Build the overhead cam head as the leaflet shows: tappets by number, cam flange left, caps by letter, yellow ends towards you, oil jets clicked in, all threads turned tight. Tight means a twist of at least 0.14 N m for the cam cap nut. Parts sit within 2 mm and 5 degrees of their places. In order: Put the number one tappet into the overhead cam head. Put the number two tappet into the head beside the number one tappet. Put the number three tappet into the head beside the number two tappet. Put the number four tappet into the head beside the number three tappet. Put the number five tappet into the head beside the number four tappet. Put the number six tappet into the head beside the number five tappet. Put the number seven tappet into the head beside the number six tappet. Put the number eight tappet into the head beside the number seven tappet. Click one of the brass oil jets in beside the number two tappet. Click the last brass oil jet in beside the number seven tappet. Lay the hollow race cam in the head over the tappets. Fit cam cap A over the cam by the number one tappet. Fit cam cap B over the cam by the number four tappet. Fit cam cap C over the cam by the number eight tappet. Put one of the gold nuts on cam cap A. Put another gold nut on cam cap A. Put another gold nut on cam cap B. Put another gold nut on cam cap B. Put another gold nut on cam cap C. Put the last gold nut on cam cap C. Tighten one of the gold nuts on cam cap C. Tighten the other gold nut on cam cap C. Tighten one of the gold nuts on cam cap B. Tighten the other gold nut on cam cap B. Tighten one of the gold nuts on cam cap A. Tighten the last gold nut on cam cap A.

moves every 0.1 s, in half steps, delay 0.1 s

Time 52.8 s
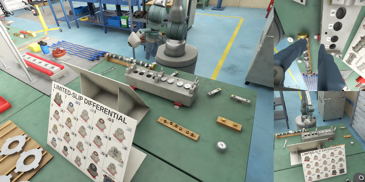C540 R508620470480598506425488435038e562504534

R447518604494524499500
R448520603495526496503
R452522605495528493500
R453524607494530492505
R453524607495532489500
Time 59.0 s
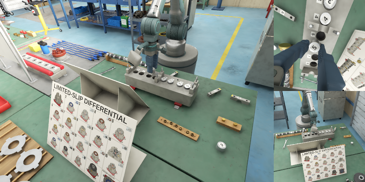C540 R513628441499600501442500418031e550509511

R509512481
hold
hold
hold
hold
hold
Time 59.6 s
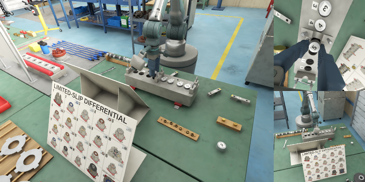C540 R515630437500600500445500417031e549511506

R500498503
hold
R500498503
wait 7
R506504498
R510512497
R509514499
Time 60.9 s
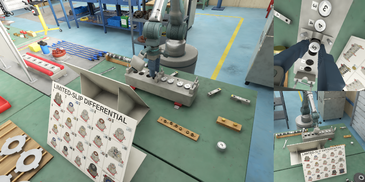C540 R516632437500600501445500417031e549511505

R503512500
R501512502
R501514502
R501508502
hold
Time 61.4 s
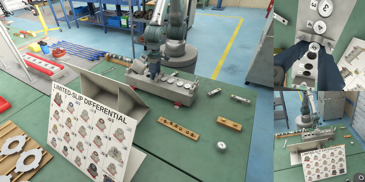C540 R516636437500600500445500417031e548512503

hold
hold
R501498502500500500510
R501498502500500500507
hold
hold
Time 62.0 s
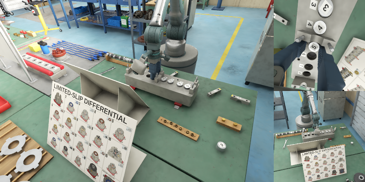C540 R516636437499600500445500417041e548512503

R500496503
R498486501
R500470500
R500452500
R501438502
